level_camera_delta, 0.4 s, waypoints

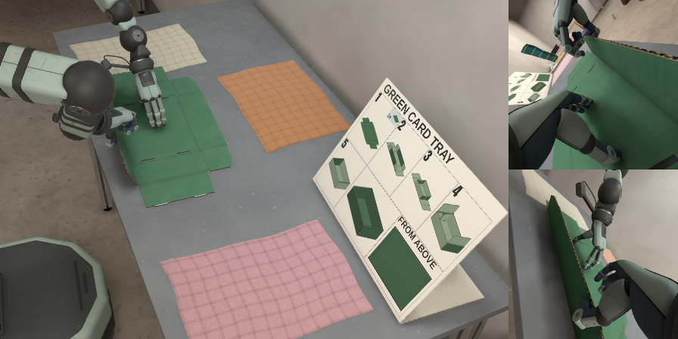R -297 925 1110, 13 98 18, 55 -22 81, 25, tips 16 14 90, 13 65 91, 6 36 62, -9 34 56. L -260 969 1253, 3 100 -2, -43 3 90, 81, tips 13 10 102, 18 -89 104, 3 -90 105, -11 -90 102. Base. Camera 982, 1 68 73, 100 -2 0

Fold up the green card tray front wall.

R500502500501500500499t500499500i500499500m500501500r500500499 L494516501499500501500t503496500m500500501 B500500500
